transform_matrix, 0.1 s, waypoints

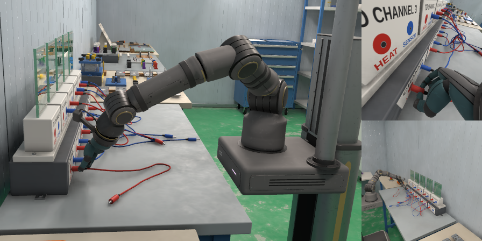R 595 152 31, 50 24 -83, -5 -95 -30, 1, tips 13 28 90, 16 47 91, 6 38 52. Base. Camera 504 1140 439, -16 -95 -26, -99 15 5
matrix: 0.864 -0.054 0.501 0.595 -0.196 -0.952 0.235 0.152 0.464 -0.301 -0.833 0.031; gripper: 0.001; thumb: 0.013 0.028 0.090; index: 0.016 0.047 0.091; middle: 0.006 0.038 0.052
base: 0.000 0.000 0.000

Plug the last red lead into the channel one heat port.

matrix: 0.862 -0.054 0.503 0.601 -0.049 -0.999 -0.022 0.151 0.504 -0.006 -0.864 0.032; gripper: 0.000; thumb: 0.018 0.046 0.080; index: 0.019 0.030 0.079; middle: 0.006 0.038 0.053
